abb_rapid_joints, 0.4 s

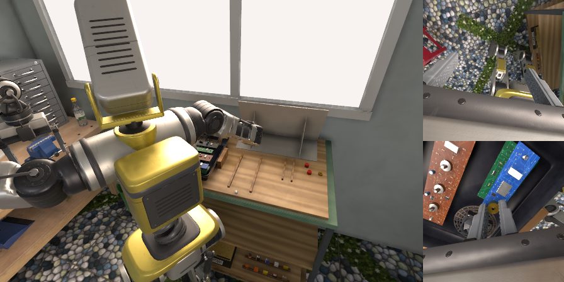R joints 3 55 -21 128 -128 99 146, 301 -281 78, 0 0 -100, -97 25 0, 18. L joints 119 65 -86 130 -61 104 -110, 290 230 370, 0 0 -100, 0 -100 0, 110. Torso joints 454. Base. Camera -480 136 768, 68 -48 -56, -60 -80 -5
T_ROB_R: MoveAbsJ [2.8,54.8,-20.5,127.8,-127.7,99.3,146.3], vmax, fine, tool0;
T_ROB_R: g_MoveTo 18.4;
T_ROB_L: MoveAbsJ [118.6,64.8,-85.9,130.2,-60.8,104.2,-110.3], vmax, fine, tool0;
T_ROB_L: g_MoveTo 110.0;
Set_torso [454.1];
Set_base [0.0,0.0,0.0];

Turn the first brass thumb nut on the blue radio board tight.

T_ROB_R: MoveAbsJ [2.9,54.8,-20.5,127.9,-127.6,99.4,146.3], vmax, fine, tool0;
T_ROB_R: g_MoveTo 33.4;
